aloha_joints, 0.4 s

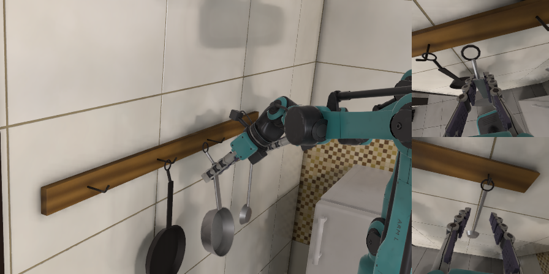R joints 59 -1 119 53 56 -67, 444 -542 1502, 85 -14 -50, -16 -99 0, 48. L joints -47 0 105 -30 57 47, 490 -156 1520, 68 -10 -73, -16 -99 -1, 18. Torso joints 489. Camera 103 1008 1949, 32 -91 -26, -93 -35 8
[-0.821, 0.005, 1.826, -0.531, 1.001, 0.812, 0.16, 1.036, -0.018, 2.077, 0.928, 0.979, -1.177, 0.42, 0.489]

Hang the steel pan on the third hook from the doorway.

[-0.992, 0.216, 1.803, -0.607, 1.088, 0.975, 0.00, 1.036, -0.020, 2.077, 0.929, 0.980, -1.179, 0.42, 0.490]
